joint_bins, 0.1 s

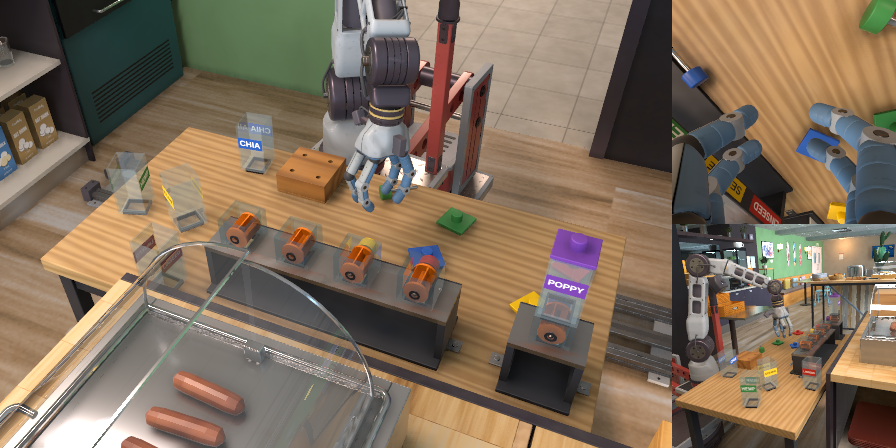R joints -38 3 113 -6 57 -113, 686 262 111, 15 1 -99, -89 44 -13, 45, tips 18 -30 146, 18 30 147, -18 30 146, -18 -30 146. Torso joints 165. Base. Camera 1538 699 865, -65 -40 -65, -52 86 -1

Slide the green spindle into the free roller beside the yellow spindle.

126 125 133 126 125 116 90 128 128 128 128 128 128 128 128 128 128 128 128 128 128 128 128
